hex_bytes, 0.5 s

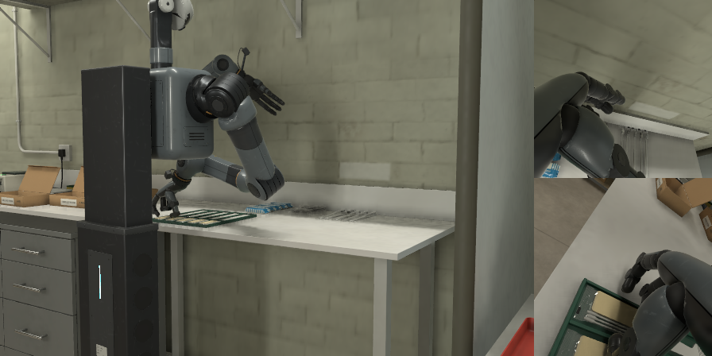R -344 297 2001, -1 100 -3, -74 1 68, 31, tips 17 14 108, 27 80 109, 6 43 71, -13 40 64. L 26 -110 2130, 71 51 -49, -35 -35 -87, 96, tips 17 13 122, 29 -106 123, 6 -107 125, -18 -107 121. Base. Camera 308, 0 8 100, 100 0 0

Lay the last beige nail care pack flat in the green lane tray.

7EC7D36E26AA76D7ACB507FF8347FB8037EC7FF800807815803804818800800800800800800000800800800800800800800800800800800800800800800
